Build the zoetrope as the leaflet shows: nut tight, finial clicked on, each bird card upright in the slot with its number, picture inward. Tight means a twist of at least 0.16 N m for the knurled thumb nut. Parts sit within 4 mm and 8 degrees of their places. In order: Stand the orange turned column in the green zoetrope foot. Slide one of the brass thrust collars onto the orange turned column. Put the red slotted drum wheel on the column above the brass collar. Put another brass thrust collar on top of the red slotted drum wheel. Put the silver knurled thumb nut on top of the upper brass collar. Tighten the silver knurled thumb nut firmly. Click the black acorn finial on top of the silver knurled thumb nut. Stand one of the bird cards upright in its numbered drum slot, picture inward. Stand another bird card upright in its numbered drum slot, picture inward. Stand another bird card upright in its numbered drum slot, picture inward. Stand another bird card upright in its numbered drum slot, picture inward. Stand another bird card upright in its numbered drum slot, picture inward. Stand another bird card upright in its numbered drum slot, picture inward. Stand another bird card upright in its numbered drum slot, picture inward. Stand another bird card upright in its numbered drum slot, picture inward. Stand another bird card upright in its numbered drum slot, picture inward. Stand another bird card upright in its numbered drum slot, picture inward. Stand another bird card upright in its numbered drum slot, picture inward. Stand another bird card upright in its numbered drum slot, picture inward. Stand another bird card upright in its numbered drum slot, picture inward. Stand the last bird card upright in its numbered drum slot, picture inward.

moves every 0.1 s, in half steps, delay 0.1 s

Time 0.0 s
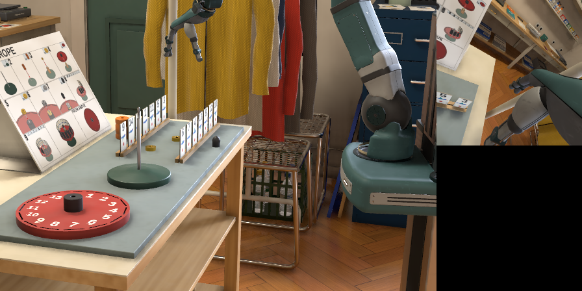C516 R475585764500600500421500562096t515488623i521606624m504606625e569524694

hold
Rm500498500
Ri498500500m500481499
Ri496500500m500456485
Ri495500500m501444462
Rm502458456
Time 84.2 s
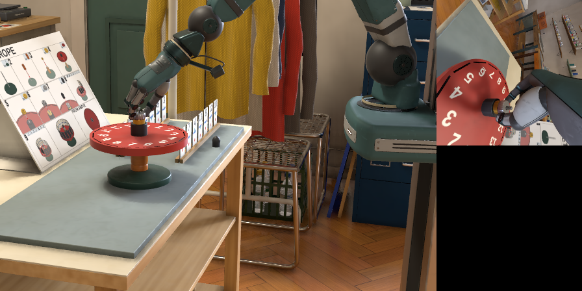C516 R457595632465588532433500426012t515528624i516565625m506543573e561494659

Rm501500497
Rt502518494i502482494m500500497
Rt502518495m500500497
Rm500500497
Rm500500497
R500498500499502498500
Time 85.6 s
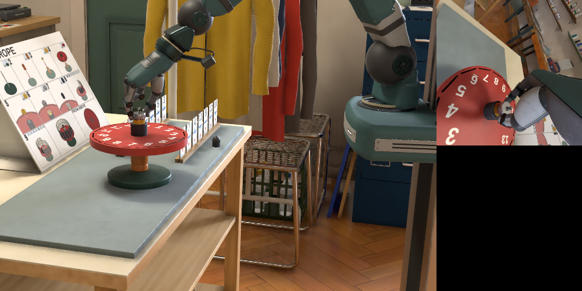C516 R457595631486597521417500444012t511527624i516563625m506545563e559495659

R496496508481528490500
R498498507481530490500t510520494i501485495
R498498507480530492500
R498498507482528492500t513520494i500485495
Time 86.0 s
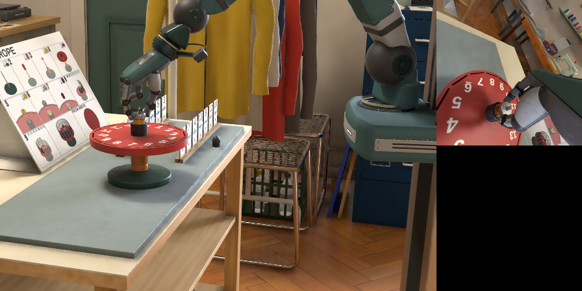C516 R457595632496599510408500462012t508527624i518562624m506545563e558496659

R498498507488520496500
Rt515520494
hold
hold
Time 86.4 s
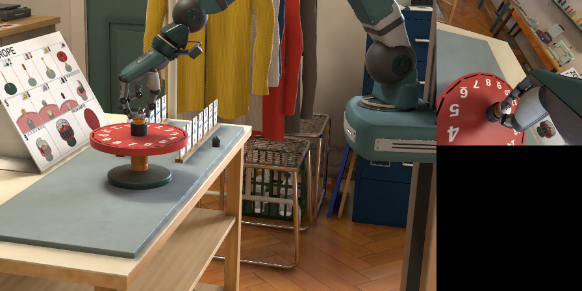C516 R457595632499600503404500473012t510528624i516563625m506545563e557496660

R501500497
R501500497t515520494i502485495
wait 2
Rt504512497i501491498
Rt494502499i501498499
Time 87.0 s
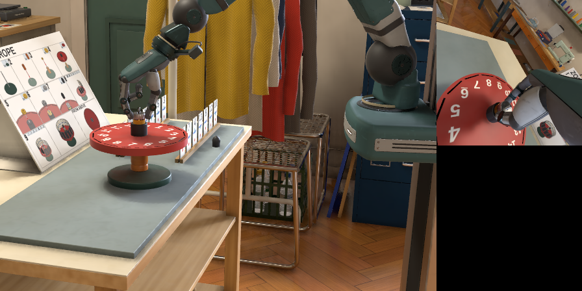C516 R457595632499600503404500473011t518528624i515563625m506545563e557496660

Rt492498500i500501500
Rt493496500i500503500
R499500503t496494500i500505500m500500502
Rt501495500i500507500
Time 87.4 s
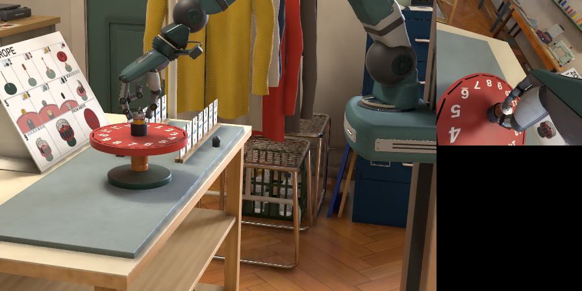C516 R457595632499600503404500472017t511524624i515567625m506545563e557496659

Rt503497500i500505500m500498507
Rt504499500m500498508
Rm500499508
Rt502501500m500500505
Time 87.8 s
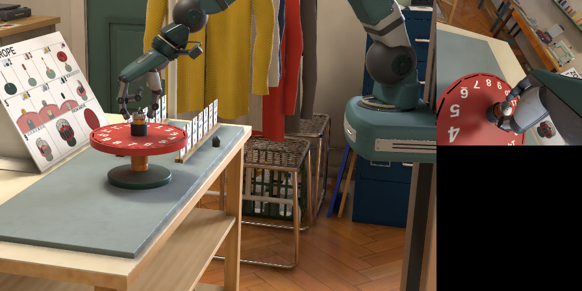C516 R457595632499600503404500472022t514521624i515572625m506543571e557496660

hold
hold
R501498504497506499500
R503498509495510498500i500501500
R510500522495512498500t500504500i500497500
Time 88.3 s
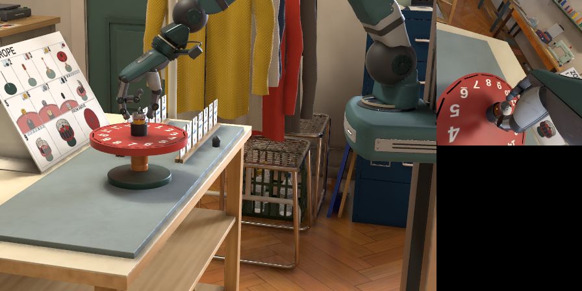C516 R457594632499600502403500475021t515522624i515572625m506543574e558496660

R514500533497510499500t500499500i500501500
R513500531t500505499i500496499
R510500522500504500500t500498500i500500501
R505502513
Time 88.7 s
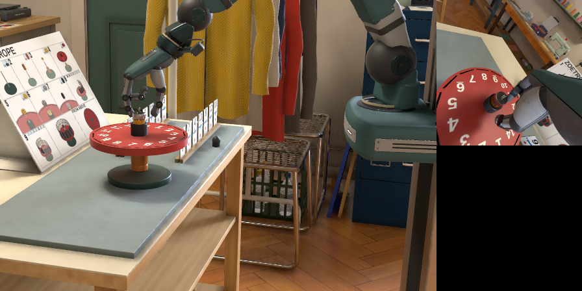C516 R459594637500600500402500480019t515523624i515571625m506543574e560494662

Ri500501501
hold
hold
R492498495505492502500
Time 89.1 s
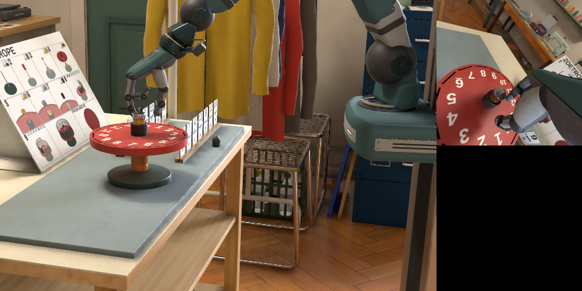C516 R460595639500600500402500481021t515522624i515571626m506543574e560494662

R484498491511482502500
R478498487517476505500
R480500486517474507500
R491500486516472509500
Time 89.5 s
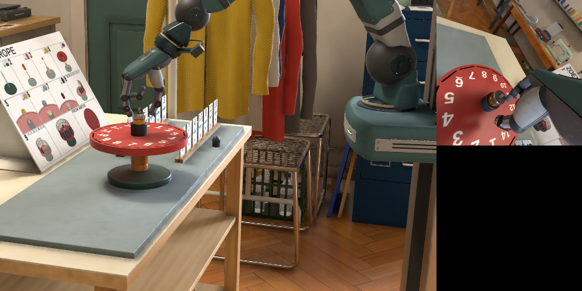C516 R457594638498600507404500471021t515522624i515571626m506543574e558495661

R502500487517472511500
R506500487517472513500
R508500487517472513500
R506500487517472513500
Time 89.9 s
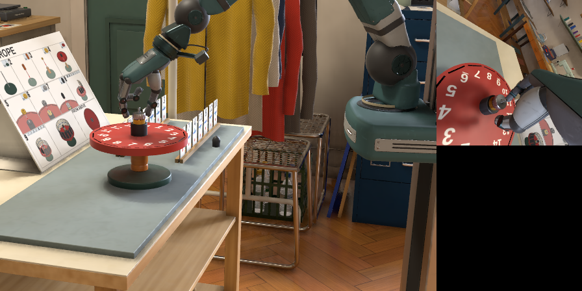C516 R456594635488598518412498452021t515522624i515571626m506543574e558495660

R508502487519472512500
R508502487519472512500
R507502489517474513500
R507502491517478511500
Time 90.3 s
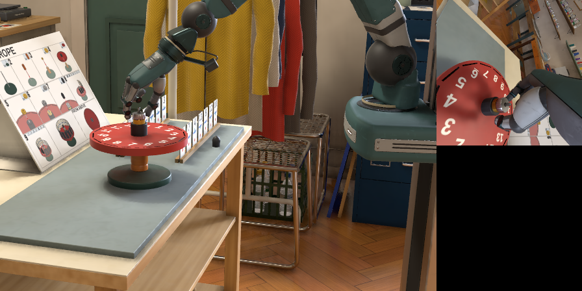C516 R457595633473592528425499433021t515522624i515571626m506543574e560494659

R505500492513482508500
R504500494508488505500
R501500497
hold
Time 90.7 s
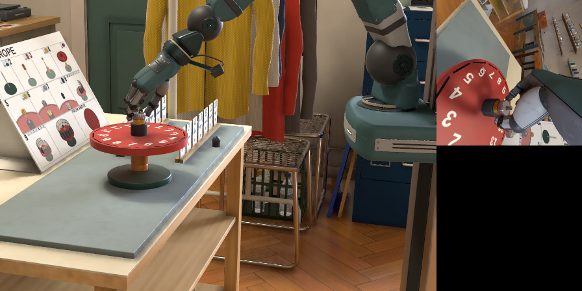C516 R458595632466588532433501426021t515522624i515571626m506543574e561494659

hold
Rt500506500i500494499
Rt500511500
Ri500494500
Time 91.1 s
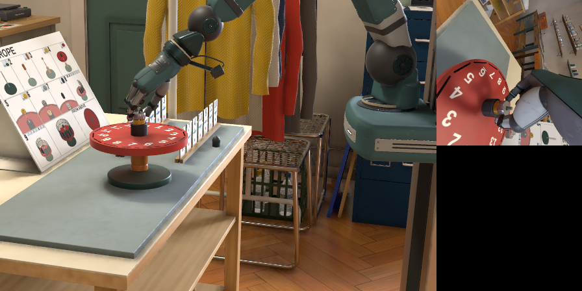C516 R458595632465588532433500425017t515525624i515569625m506543574e561494659

Rt500499500i500496500
Rt500501499i500501500
Rt501508498i501494498m500500499
Rt502517496i502488496m500500497
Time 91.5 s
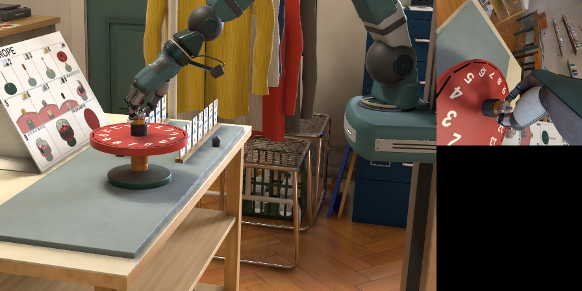C516 R458595632465588532433500426013t515527624i516566625m506543574e561494659

Rt502521494i503482494
Rm500500497
Rm500500497
Rm500500497
Ri501484495m500500497
Rm500500497
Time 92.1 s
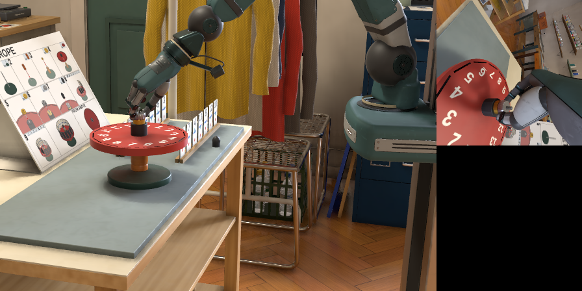C516 R458595632465588532433500426010t515529624i517564625m507543568e561494659

R499500498497502499500
R497498499494510494500m500500497
R496498501489516487500
R494498502486522484500
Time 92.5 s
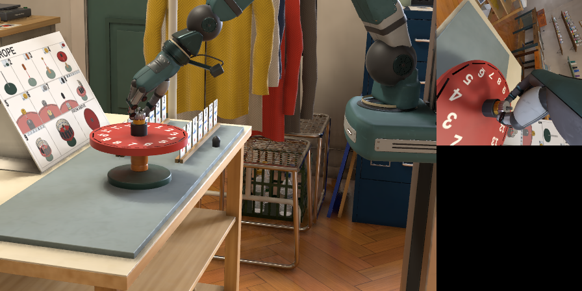C516 R458595632471591530429500430011t514529624i515564625m507544565e560494659

R494498502484524485500t504520494m500501498
R495498504483526487500
R495498504483528487500
R495498504481530488500
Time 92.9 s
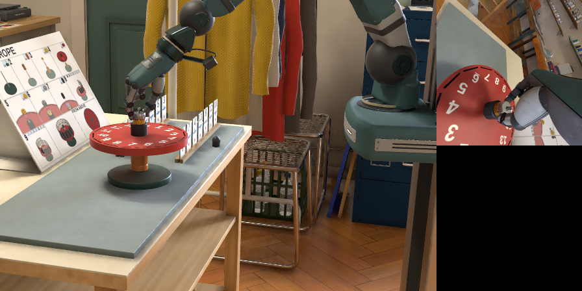C516 R457595631485596522418500443011t511528624i516563625m507545563e559495659

R496498506481528490500t508521493
R496498506489518493500
Rt512522493i502486495
hold
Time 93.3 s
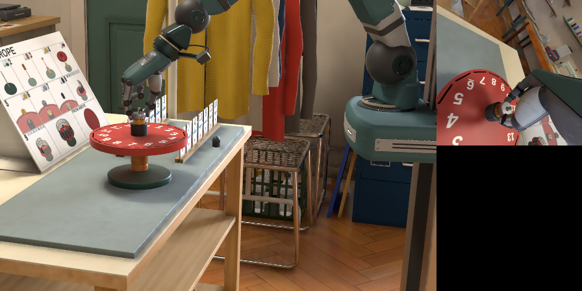C516 R457595631492598515411500454012t509527624i516563624m507545563e558496659

R499498504499502498500
hold
Rt513522493
Rt510517496i500490497
Rt504506499i500497499
Rt500499500i500501500
Rt500497500i500503500
Rt500495500i500505500
